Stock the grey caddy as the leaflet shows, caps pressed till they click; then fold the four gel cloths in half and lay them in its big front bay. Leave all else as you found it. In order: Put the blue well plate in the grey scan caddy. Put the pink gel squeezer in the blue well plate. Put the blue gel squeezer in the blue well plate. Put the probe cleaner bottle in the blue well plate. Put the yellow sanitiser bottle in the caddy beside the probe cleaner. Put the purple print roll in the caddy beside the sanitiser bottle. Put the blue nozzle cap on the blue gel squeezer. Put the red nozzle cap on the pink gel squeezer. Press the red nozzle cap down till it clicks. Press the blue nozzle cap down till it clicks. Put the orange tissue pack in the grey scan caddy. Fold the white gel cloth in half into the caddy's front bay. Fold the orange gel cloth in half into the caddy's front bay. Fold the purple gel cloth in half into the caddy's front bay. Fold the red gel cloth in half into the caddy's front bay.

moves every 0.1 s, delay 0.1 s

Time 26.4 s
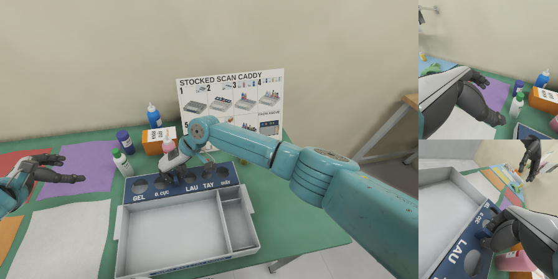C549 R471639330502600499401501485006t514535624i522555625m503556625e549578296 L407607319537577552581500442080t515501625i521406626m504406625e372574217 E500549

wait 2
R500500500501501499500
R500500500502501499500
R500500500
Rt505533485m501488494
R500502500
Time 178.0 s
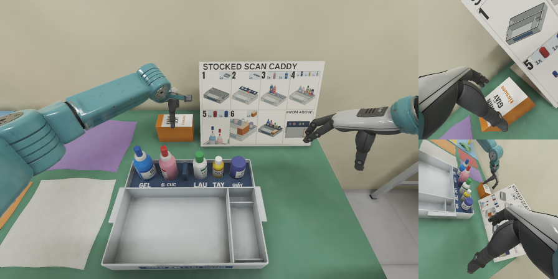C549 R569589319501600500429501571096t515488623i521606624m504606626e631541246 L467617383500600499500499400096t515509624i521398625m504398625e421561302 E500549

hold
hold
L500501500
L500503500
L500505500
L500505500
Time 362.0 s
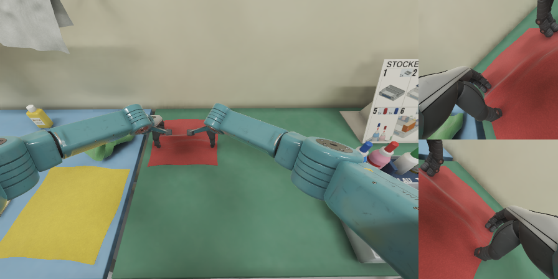C549 R501641375500600500499500600053t515513625i521581625m504581626e549573297 L451641375500600500502500400054t515487624i521419625m504419625e409569295 E500549

R500503500 L500503500
R500504500 L500504500
L500504500499500500500
Rm501501500
Rt500502500i500499500m501499500 Lt500497500i500501500
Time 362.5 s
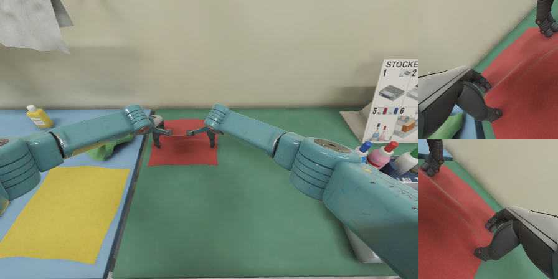C548 R501641376500600500498500600053t515512625i521581625m504581625e548574298 L451641376500600501502501400054t515488624i521419625m504419625e410570295 E500549

Rt501508500i500495500m500497500 Lt501492500i500504500m500502500
Rt501513498i500492499m500496499 Lt501487499i500508500m500504500
Rt501515498i500491499m500494499 Lt501486498i500509499m500505499
Rt501519497i500490499m500492499 Lt501482497i500512498m500508499
Rt501513498i500494499 Lt500490498
Rt500507499m500495500 Lt500497500i500507499m500504500
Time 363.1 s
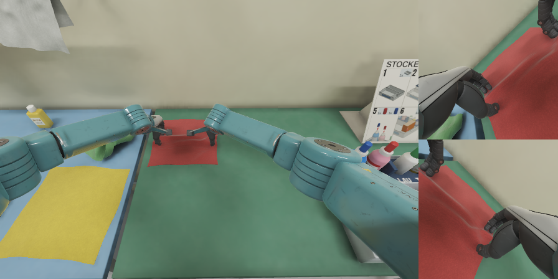C549 R501641375500600500498500600035t515524623i521572625m504576624e548574297 L451641376500600501502501400034t516473623i521425625m504424624e410569295 E500549

Rt500499501i500497500m500496500 Lt500502501i500503500m500503500
Rt500496501i500499500 L500504498t500504502i500500501
Rt500496501i500501501m500496500 Lm500503501
R500504499 Lt500504501
Rt500497501 Lm500503501
Rt500497501m500498500 Lm500503500
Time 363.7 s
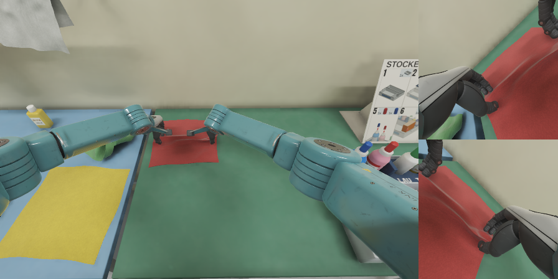C549 R501641376500600501498499600027t516528623i521568625m504572625e548574297 L451641376500600501502501400028t516472623i521431625m504426625e410570295 E500549

Rt500495501i500503500m500499500 Lt500503501i500498501m500502500
Rt499493501i500505500m500500501 Lt499505501i500497501m500501500
R500503498t499492501m500501500 Lt499506501i500496500m501500500
Ri500503501m500501501 Lt500507500i500495500m501500500
R501504499t500493501 Lt500507500i500495500m500501500
Rt500493501 Lt499508500
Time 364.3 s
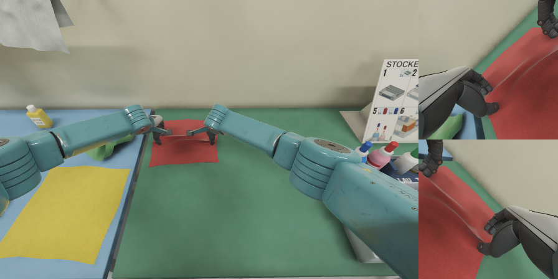C549 R501641375500600501498499600033t515525624i521573625m504573625e548574297 L451641376500600501502501400032t516475624i521429625m504426625e410569295 E500549

Rt500493501i500501500m501501500 Lt499507501i500497501
Rt500499501i500499500m501500500 Lt500501500i500499500m500501500
R500504499t500504500i500496500m500498500 Lt501491499i500505499m500503499
Rt500508499i500494499m500497500 Lt501482497i500510498m500506499
Rt501509498i500493498m500496499 L500504498t502476494i500514497m500508498
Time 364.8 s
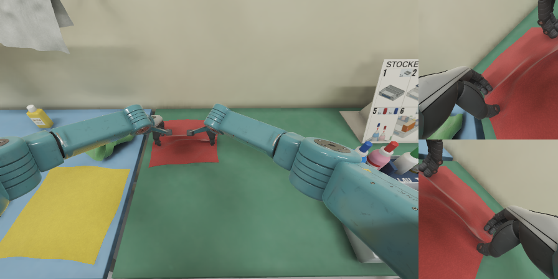C548 R501641376500600500498500600033t515524624i521571625m504573625e548574297 L451641376500600501502501400035t515478624i521429625m504427625e410570295 E500549

R501503500t501507499i500497499 Lt502481495
R501503499t500502500m500497500 Lt501494499i500505500m500505500
Rt500498501i500502501 Lt499504502i500500501m500502501
Lt499506503i500499501
L500503499t499506503m500501501
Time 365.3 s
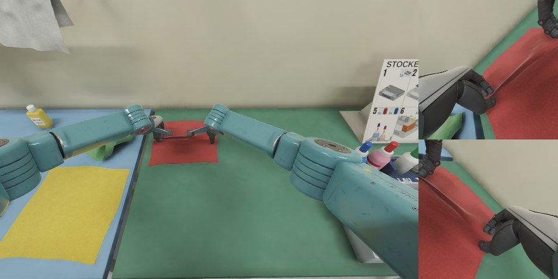C549 R501641375500600501498499600025t516529624i521567625m504572625e548574297 L451641376500600501502501400010t516462621i521439624m504434624e410570295 E500549

Rt500498500m500497500 Lt499505502i500498501
hold
Rt500497500 Lm500501501
Lt500503501
Rt500503500i500498500m500496500 Lt500498500i500502500m500503500
Rt501514497i500491498m500493498 L500504498t501487496i499509498m500506499
R501504498t502525492i499484495m500489497 L500504497t503476490i499516494m500510496
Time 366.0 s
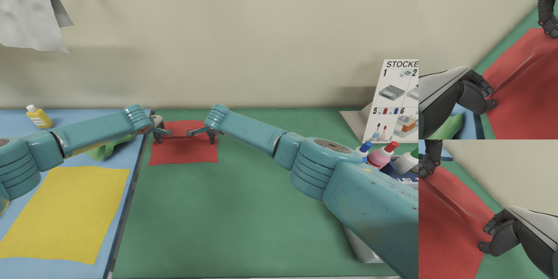C549 R501641375500600501498499600025t516529624i521566625m504571626e548574297 L451641376500600501502501400014t516465623i521439624m504435625e410570295 E500549

Rt503528489i499482494m500487496 L500504496t503474488i499517493m500512496
R500502498i499487495m500489497 Li500515494
R500502498t502517492i500486495
R500503499t503517492i500484494m500495499 L500504498t502479489i499517493m501507497
Rm501495499 Li498518493
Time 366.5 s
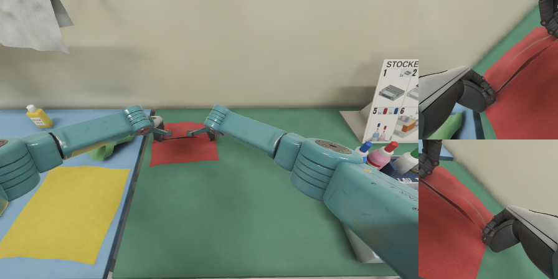C549 R501641375500600500498500600000t516545620i521558623m504558622e549574297 L451641375500600501502501400000t517457621i522442624m504442623e409570295 E500549

R500504499t502518492i498483494m501494499 Lt502478489m501508497
R500504499t502519491i498482493
Rt502520491i499481493m500494498 Li500519492
Rt503521490i500481492m500493498 Lt503477489m500508497
Rm500493497
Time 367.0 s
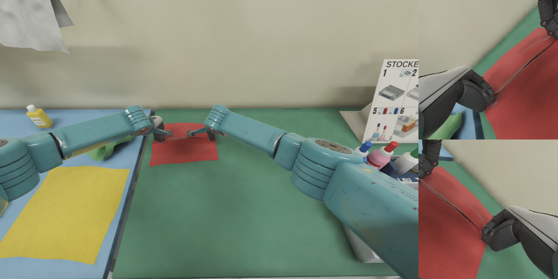C548 R501641375500600501498499600000t517545621i523557624m504556623e549574297 L451641375500600501502501400000t517457621i522443624m505443624e409570295 E500549

Rt502522489i496480491m500493497
Lt501476488i497520492m500509496
hold
Rt503522488i498479491m501493497
Lt500474487
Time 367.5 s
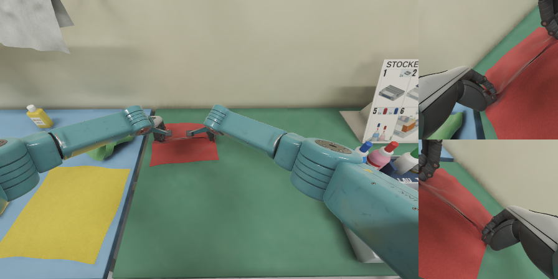C548 R501641375500600501498499600000t516545621i521557625m504554623e549574297 L451641375500600501502501400000t520458622i527444625m504445624e409570295 E500549

Lm501508497
Rt503523488
hold
Ri500478490 Lm501508496
R503503499 L502503499t499473486
R503500499 L502500498
R502496499t504523488 L502495498499501500500
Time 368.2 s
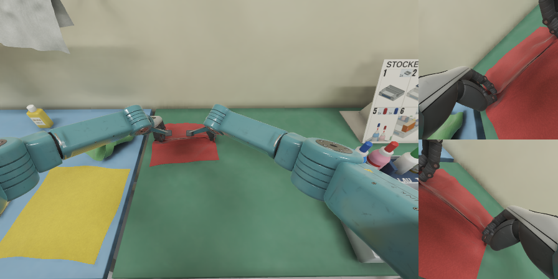C548 R501641375500600500498500600000t515545621i519558625m504554623e549574297 L451641375500600500502500400000t520458622i528444625m504445624e409570295 E500549

R502491499i501478490 L501490499
R501487498 L500486499t501476488
R500485498 L500486498499501500500i492517492
R500485497499500500500 L500486497
R500486497 L500486497i492518492m500507497
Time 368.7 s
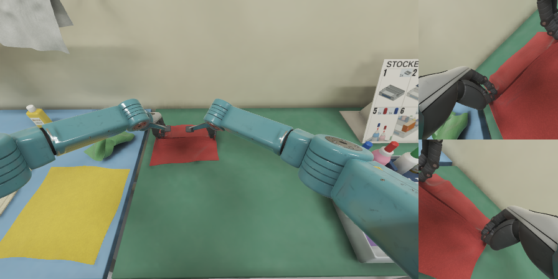C549 R501635374500600500499500600000t517545621i522556625m505554623e553573298 L451635374500600499501499400000t517453621i528446625m505447623e407567295 E500549

R500488496 L500487497
R500490496500501500500 L500489497t504477488i494519491
R500493498 L500493497i499522490m501508497
R499495499 L499495499i498522489
R499497499 L500497500
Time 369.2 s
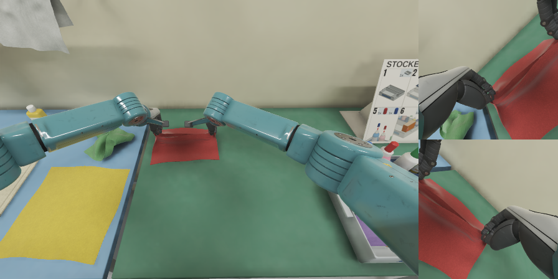C549 R501629372500600500499500600000t517545621i522556625m505554623e556571299 L451629372500600499500499400000t515452621i522444626m504447624e404565294 E500549

Lm501509496
hold
hold
hold
R500493498 L500493498
R501485496500501500500 L501485496500501500500
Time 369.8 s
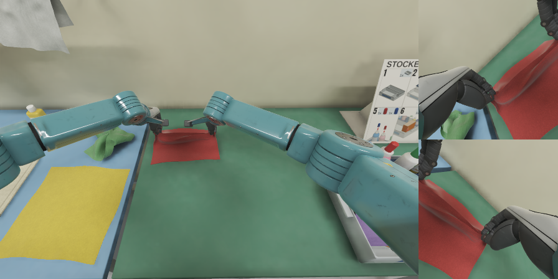C549 R501629372500600499499501600000t517545621i522556625m505554623e556571299 L451629372500600499500499400000t515452621i523444626m504447624e403564294 E500549

R501476494 L501476494
R501471493500501500500e512488505 L501472493501501500500e488485498
R502469491 L501469492
R504469490 L502469490
R504470489 L505470489
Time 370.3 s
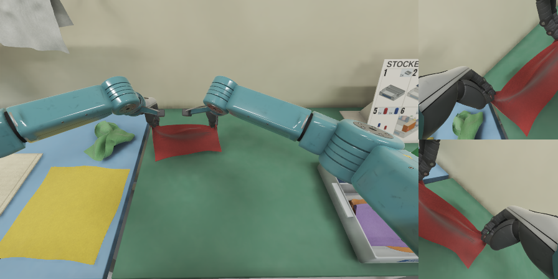C549 R502615368500600500501500600000t517545621i522556625m505554623e561567301 L451615369500600500499500400000t515452621i523444626m504447624e399558294 E500549

R505471488500501500500 L506470488
R507472487 L507471486
R508472486 L507472485
R509473484 L509474484e496486500
R511475483 L511475484500501499500
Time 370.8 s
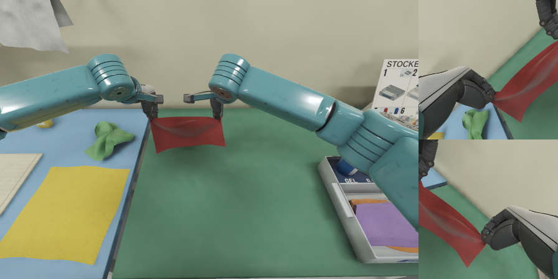C549 R505599361500600500502500600000t517545621i522556625m505554623e569562302 L455599361500600500499500400000t515452621i523444626m504447624e395552293 E500549

R514478481e520490499 L514479481
R517483480 L517483479
R520489478 L521488479
R522492478 L523492478
R523495478 L523495478
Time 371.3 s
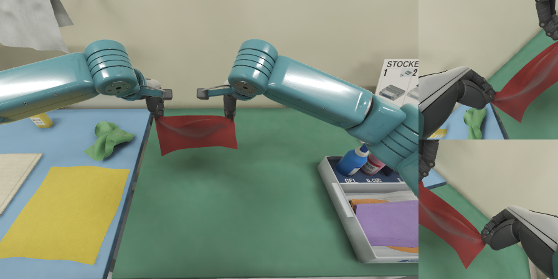C549 R514590350500600500502500600000t517545621i522556625m505554623e579559300 L464590351501600501498501400000t515452621i523444626m504447624e396548294 E500549

R524497478 L523497478
R524498477 L524498478
R523498478 L523498478
R520498481 L520498480e516496508
R517499484 L517498483
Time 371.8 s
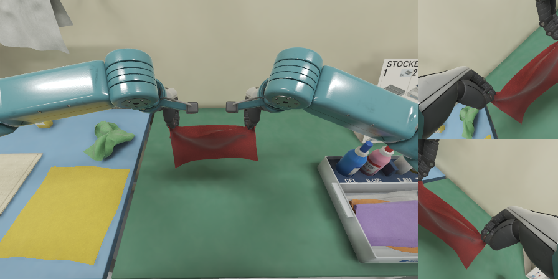C549 R526588338500600500502500600000t517545621i522556625m505554623e593560294 L476588339501600501498501400000t515452621i523444626m504447624e402548298 E500549

R513499488 L513499488
R509499492 L509500492
R504499496 L505500496
hold
hold
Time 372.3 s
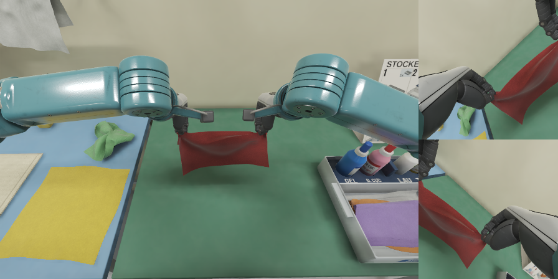C549 R531588333500600500502500600000t517545621i522556625m505554623e599560290 L481588334501600500498500400000t515452621i523444626m504447624e407548300 E500549

hold
hold
hold
hold
hold
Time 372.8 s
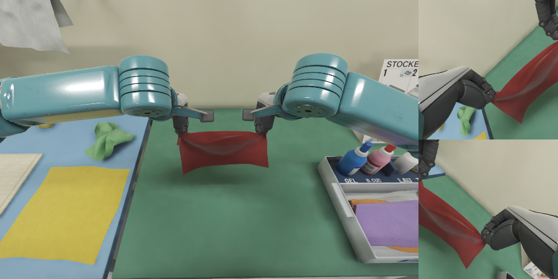C549 R531588334500600500502500600000t517545621i522556625m505554623e599560290 L481588334501600500498500400000t515452621i523444626m504447624e407548300 E500549

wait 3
B498496500
B495489500
B491480500
B487472500
B483464500
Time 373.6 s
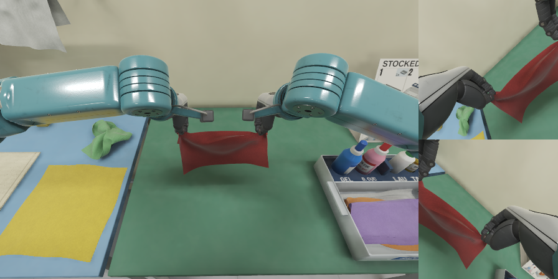C549 R531588333500600500502500600000t517545621i522556625m505554623e599560290 L481588334501600500498500400000t515452621i523444626m504447624e407548300 E500549

B480457500
B478452500
B476447500
B474443500
B472441500
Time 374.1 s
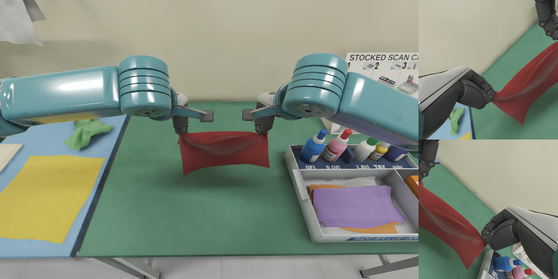C549 R531588334500600500502500600000t517545621i522556625m505554623e599560290 L481588334501600500498500400000t515452621i523445625m504447624e407548300 E500549

B471440500
B472439500
B473440500
B473443500
B475446500
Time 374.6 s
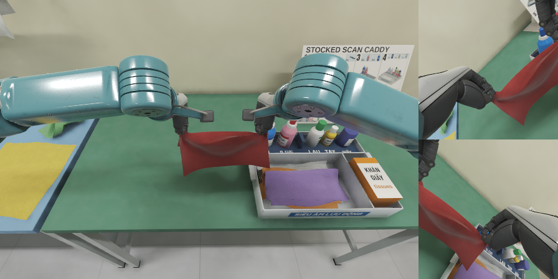C549 R531588334500600500502500600000t517545621i522556625m505554623e599560290 L481588334501600500498500400000t515452621i523445625m504447624e407548300 E500549

B477451500
B480456500
B483462500
B486470500
B489478500
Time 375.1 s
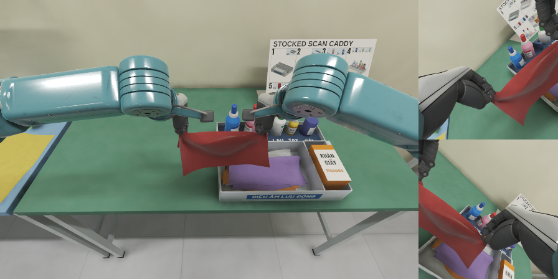C549 R531588334500600500502500600000t517545621i522556625m505554623e599560290 L481588334501600500498500400000t515452621i523445625m504447624e407548300 E500549

B493486500
B497494500
hold
hold
hold
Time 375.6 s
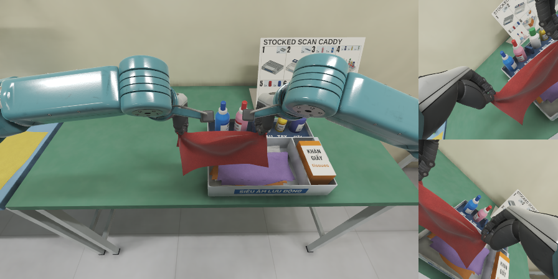C549 R531588334500600500502500600000t517545621i522556625m505554623e599560290 L481588334501600500498500400000t515452621i523445625m504447624e407548300 E500549

hold
hold
hold
hold
hold
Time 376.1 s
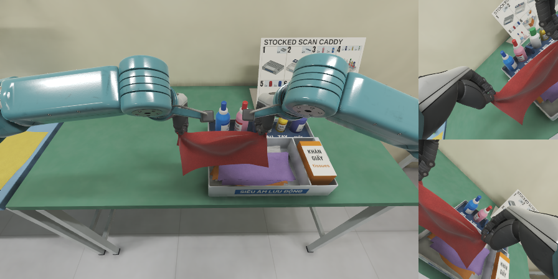C549 R531588334500600500502500600000t517545621i522556625m505554623e599560290 L481588334501600500498500400000t515452621i523445625m504447624e407548300 E500549

hold
Rm500493497
hold
hold
hold
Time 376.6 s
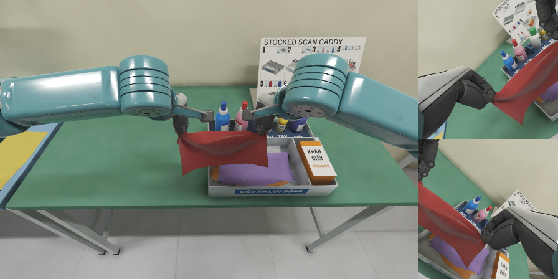C549 R531588334500600500502500600000t517545621i522556625m504554623e599560290 L481588334501600500498500400000t515452621i523445625m504447624e407548300 E500549

hold
hold
hold
hold
hold
R504501502501500500500 L505500503
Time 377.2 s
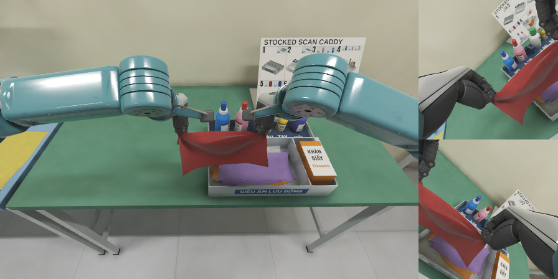C549 R531588334500600500502500600000t517545621i522556625m504554623e599560290 L481588334501600500498500400000t515452621i523445625m504447624e407548300 E500549

R510502505502501500500 L510500505501500501500
R516502508502501500500 L516500508502501501500
R519503510502500500500 L519500511503500500500
R520503511503500500500 L520501512503500500500
R521503511503500500500 L520501511503500500500
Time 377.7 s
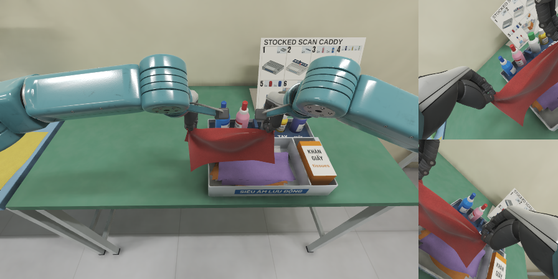C549 R539589338500600504502496600000t517545621i522556625m504554623e605560286 L489588339500600503498503400000t515452621i523445625m504447624e415548303 E500549

R521503511503500500500 L521500511503500500500
R521503511503500500500 L521500511503500500500
R520503511503500500500 L521501512503500500500
R520504511502500500500 L520501512503500499500
R520504511502500500500 L520501511503500499500e519497503
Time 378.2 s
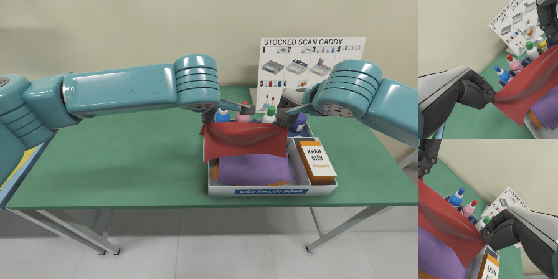C549 R549590343500600508502492600000t517545621i522556625m504554623e611560280 L499588344500600508498508400000t515452621i523445625m504447624e424548305 E500549

R520504512503500500500 L520501511503500500500
R518506513504500500500 L518501513504500500500
R516509514504500500500 L516503514504500500500
R512511516504500500500 L513506516504500500500
R510514517505500500500 L510507517505500500500
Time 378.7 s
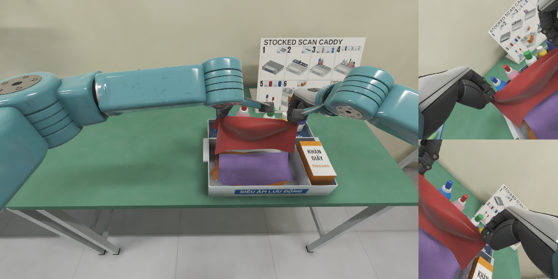C549 R558594350500599514502486599000t517545621i522556625m504553623e615560275 L508589351500599514498514401000t515452621i523445625m504447624e434548307 E500549

R508515518505500500500 L508507516505500499500
R507516518505500500500 L508507516505500499500
R506516517505500500500m500493496 L508509516505500500500
R506518516504500500500e497505501 L507510515504500500500
R504518512503501500500 L506512511503501500500
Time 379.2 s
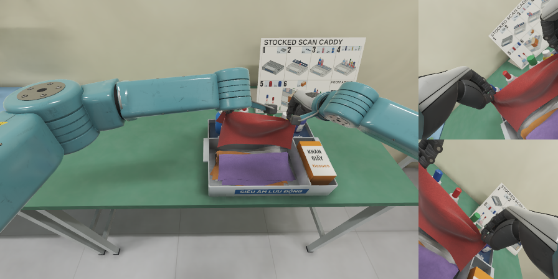C549 R562602360500598522502478598000t517545621i522556625m504553623e614564274 L513594360500598522498522402000t515452621i523445625m504447624e440550306 E500549

R502517507t502524488m501493497 L503513507
R501515503501500500500 L502512503501500500500
R500510501i497479490 L501508501
R500505500t502524487i497478490 L501505500
Rm500492496
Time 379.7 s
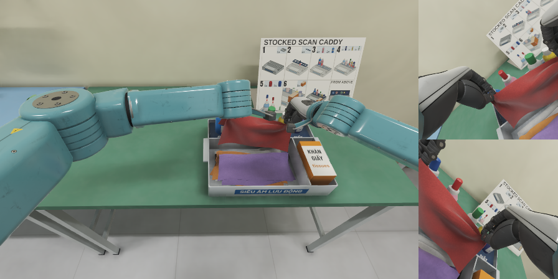C549 R563610363500597524502476597000t517545622i523556625m504554624e613567274 L514599363500597524498524403000t515452621i523445625m504447624e443554305 E500549

Rt502525487
hold
Ri496479490m501492496
Ri496478490
Rm501491496
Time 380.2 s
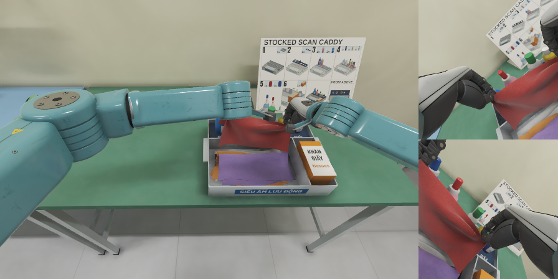C549 R563610363500597524502476597000t517545622i523555625m504553624e613567274 L514600363500597524498524403000t515452621i523445625m504447624e443554305 E500549

L499500501
Rt503526486i497478489 L498500501
hold
hold
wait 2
R500502502 L501501498
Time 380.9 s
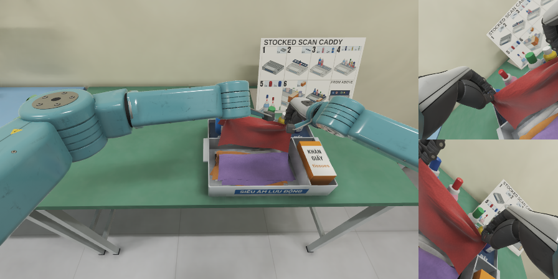C549 R563610363500597524502476597000t515545622i521555626m504552624e613567274 L514600363500597524498524403000t515452621i523445625m504447624e443554305 E500549

R499505504499500499500 L501502495500500499500
R498508504 L501503493e498499501
R498509504 L500504491
R499508499499500500500 L500504490499500500500
R499504494498500500500 L500504489498500500500
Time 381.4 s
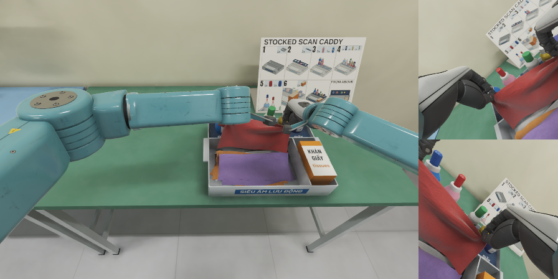C549 R563613364501597523502477597000t515545622i521555626m504552624e611568275 L514601360501597524498524403000t515452621i523445625m504447624e442554305 E500549

R499501490498500500500 L499503489497500500500
R499500488497500500500 L498502490497500500500
R500499488497500500500 L498502492497500500500
R500498488497500500500 L499502492497500501500
R500499487497500500500 L499503492497500501500
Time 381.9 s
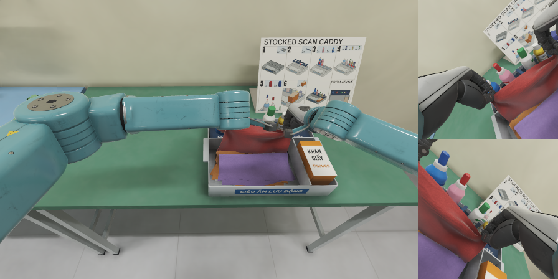C549 R562613359501598519502481598000t515545622i521555626m504552624e613568273 L514602355501598519498519402000t515452621i523445625m504447624e440555305 E500549

R499499487496500500500 L498503492497500500500
R499500488496500500500 L497504493496500500500
R499500489496500500500 L498505494496500500500
R499501489496500500500 L498507494496500500500
R498501489496500500500 L498507494496500500500
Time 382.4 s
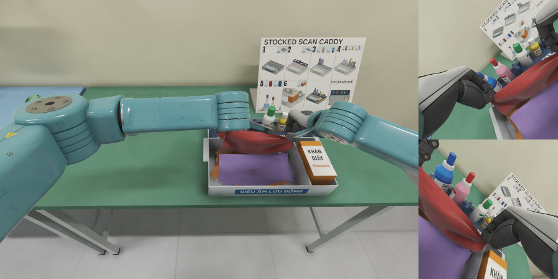C549 R562613352501599512502488599000t515545622i521555626m504552624e615567271 L513604351501599513497513401000t515452621i523445625m504447624e439556305 E500549

R498502489496500500500e503495499 L497507494496500500500
R498502490496500500500 L497507495496500500500
R499502491496500500500 L498507495496500500500
R499502492496500500500 L498506496497500500500
R499502494 L498504497498500500500
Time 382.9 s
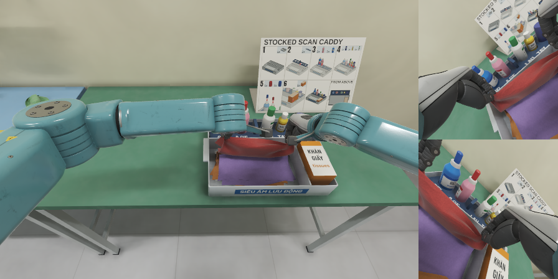C549 R561614346501600505502495600000t515546622i521555626m504552624e616565271 L511608347501600506497506400000t515452621i523445625m504447624e438558305 E500549

R499501496498500500500 L499503498498500500500
hold
hold
hold
hold
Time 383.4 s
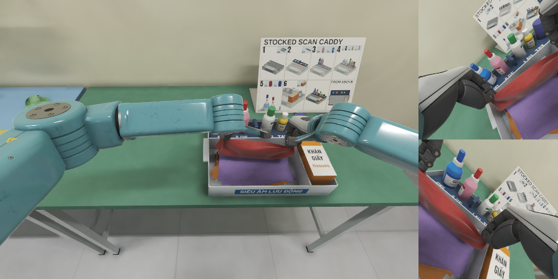C549 R561615345501600503502497600000t515546622i521555626m504552624e616565271 L511609347500600504498504400000t515452621i523445625m504447624e438559304 E500549

hold
L500500499
R499500500
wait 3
R501501498 L500502499
R501503496500500501500 L500504498499500500500
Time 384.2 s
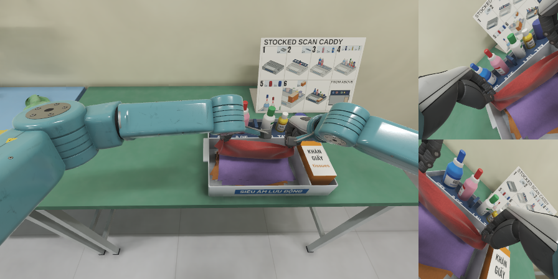C549 R560615345501600503502497600000t515546622i521555626m504552624e616565271 L511609346500600504498504400000t515452621i523445625m504447624e438559305 E500549

R501505493499500501500 L500507497497500501500
R501506492497500500500 L501508496497500501500
R501507492496500500500 L501509495497500500500
R501507492497500500500 L500509495497499500500e501501500
R501506492497500500500 L500509495497499500500
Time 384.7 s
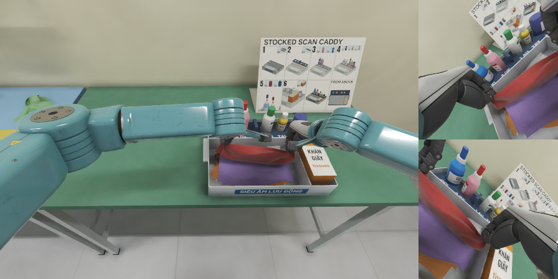C549 R561617341500600500502500600000t515546622i521555626m504553624e617566269 L511613344500600500497500400000t515452621i523445625m504447624e438560304 E500549

R501506492497500500500 L501509494497500500500
R501507493497500500500 L500510494496500500500
R500507493497500500500 L500509494496500500500
R500507493496500500500 L500508493497500500500
R500507493496500500500 L500509493497500500500
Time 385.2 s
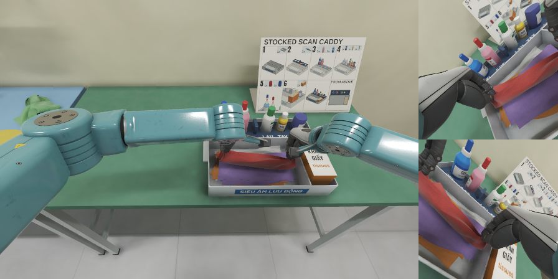C549 R561621337500600494502506600000t515546622i521555626m504553624e617566268 L511618341500600493498493400000t515452621i523445625m504447624e439562304 E500549

R500507494497500500500 L500510493497500500500
R500507494497500500500 L500510494497500500500
R500507494497500500500 L500509494497500500500
R500508495497500500500 L500510494497500500500
R500508495496500500500 L500510494496500500500
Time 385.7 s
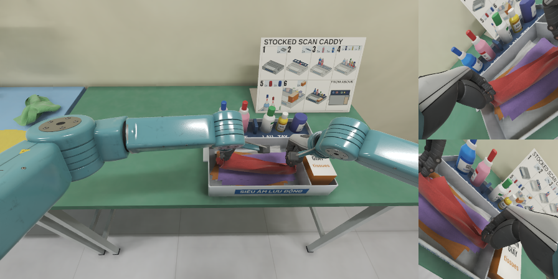C549 R561624333499599488502512599000t515546622i521555626m504553624e617567268 L511622337500599488498488401000t515451621i523445625m504447624e439565303 E500549

R500508496496500500500 L500510494496500500500
R501507497497500500500 L500509495497500500500
R500507497498500500500 L500509496498500500500
R500505498498500500500 L500507497498500500500
R500503499 L500504498
